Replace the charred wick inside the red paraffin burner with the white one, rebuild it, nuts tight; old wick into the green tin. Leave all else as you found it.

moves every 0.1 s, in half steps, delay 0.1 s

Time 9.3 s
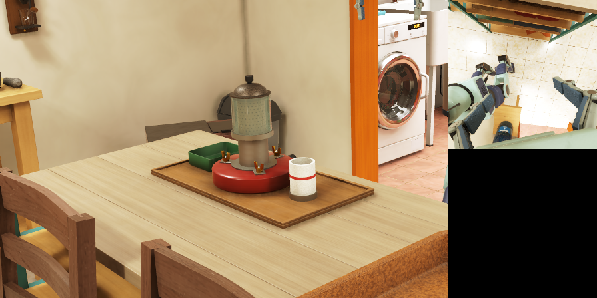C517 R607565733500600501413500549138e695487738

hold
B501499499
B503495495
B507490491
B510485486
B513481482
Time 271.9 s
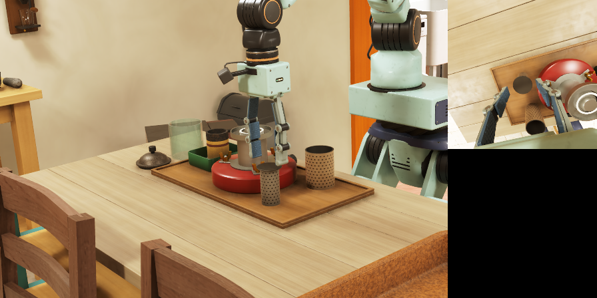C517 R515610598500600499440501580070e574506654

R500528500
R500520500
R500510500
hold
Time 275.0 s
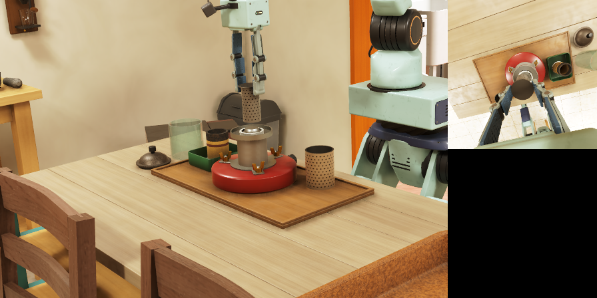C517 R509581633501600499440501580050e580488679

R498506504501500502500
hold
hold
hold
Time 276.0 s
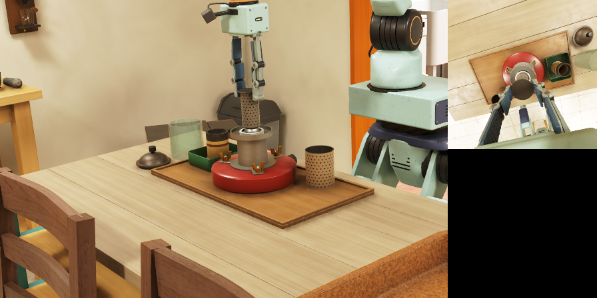C517 R508584634500600500440500580050e580488679

R500510500
R500510500
R500510500
R500508500
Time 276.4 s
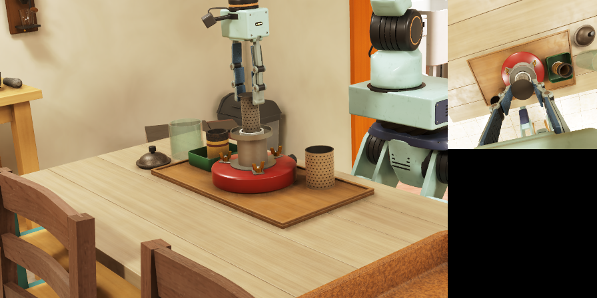C517 R508587634500600500440500580050e579488678

R500506500
R500504500500500500519
hold
hold
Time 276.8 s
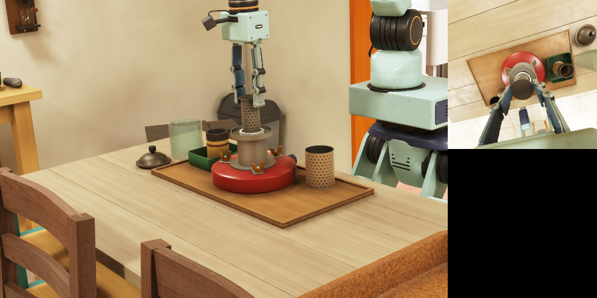C517 R508588634500600500440500580056e579489678

hold
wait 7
R502498499
hold
R500500500
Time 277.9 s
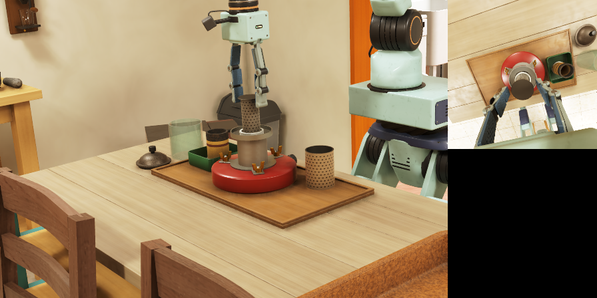C517 R508588634500600500440500580070e579489678

hold
R500498500
R500480500
R504462499
R520448493
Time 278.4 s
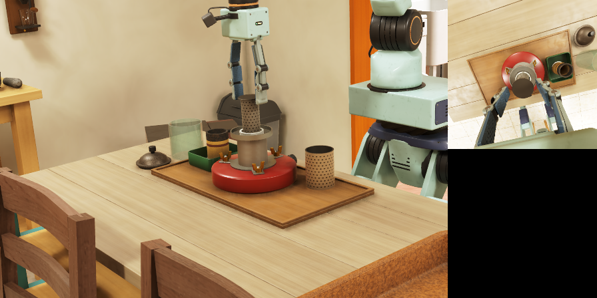C517 R508585634500600500440500580070e579488678

R542448485500500500511
R569468473
R591500465
R597530462
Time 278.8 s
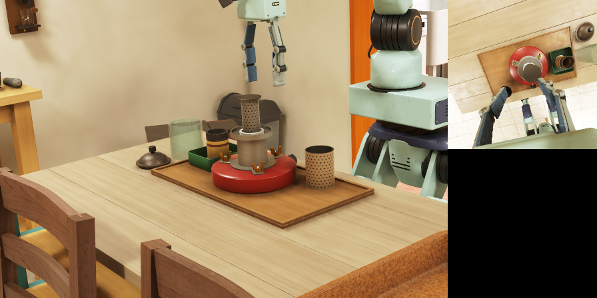C517 R520577629500600499440500580081e585485682

R589550466
R575568470502500499500
R563584475e512506474
R547592481
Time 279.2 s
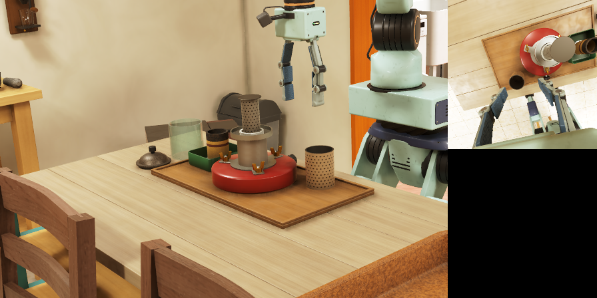C517 R538589622500600500440500580081e591484683

R534592487
R516574494
R506550498
R503524500
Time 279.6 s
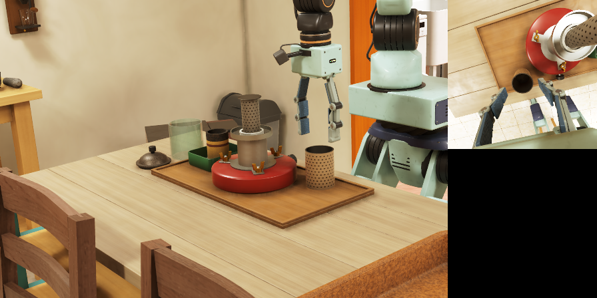C517 R544607619500600501440500580081e591487675

R500506500
hold
R500500500
R500504500
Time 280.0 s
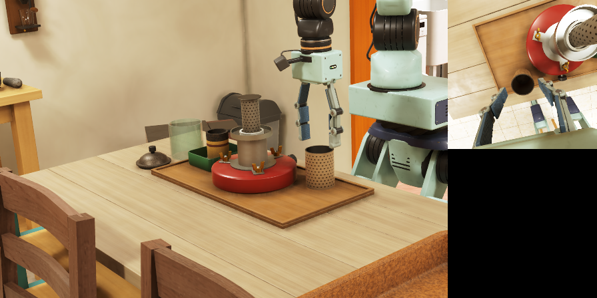C517 R544609619500600500440500580081e590487674

R500518500
R498534501
R497540500
R498538501
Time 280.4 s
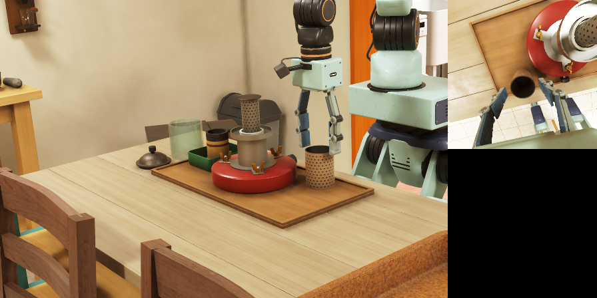C517 R544614619500600500440500580081e589488672

R500524500
R500512500
hold
hold
